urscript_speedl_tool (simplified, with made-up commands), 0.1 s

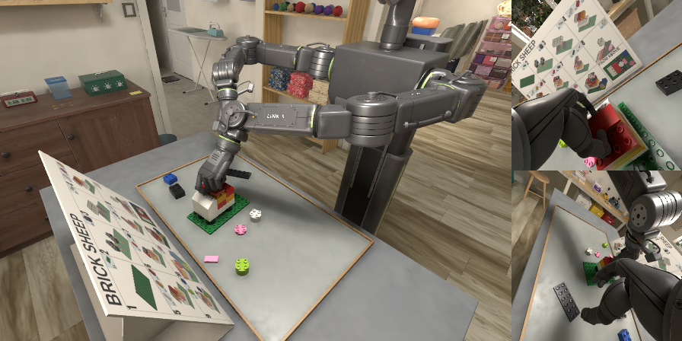R -67 397 723, 0 100 0, 12 0 -99, 44, tips 12 11 104, 20 67 105, 5 68 105, -9 34 56, -18 33 50. L -110 440 518, 0 100 0, 64 0 77, 17, tips 14 -19 91, 14 -58 92, 6 -38 53, -9 -35 47, -18 -35 43. Base. Camera 535, 1 59 81, 100 -1 0

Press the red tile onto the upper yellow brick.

right: speedl(in_tool([0.000, 0.000, 0.000, 0.00, 0.00, 0.00]), a=5)
right: rq_move(117)
right: set_thumb([0.000, 0.000, 0.000])
right: set_index([0.000, 0.000, 0.000])
right: set_middle([0.000, 0.000, 0.000])
right: set_ring([0.000, 0.000, 0.000])
right: set_little([0.000, 0.000, 0.000])
left: speedl(in_tool([0.000, 0.000, 0.000, 0.00, 0.00, 0.00]), a=5)
left: rq_move(250)
left: set_thumb([0.000, 0.000, 0.000])
left: set_index([0.000, 0.000, 0.000])
left: set_middle([0.000, 0.000, 0.000])
left: set_ring([0.000, 0.000, 0.000])
left: set_little([0.000, 0.000, 0.000])
set_base([0.000, 0.000, 0.00])
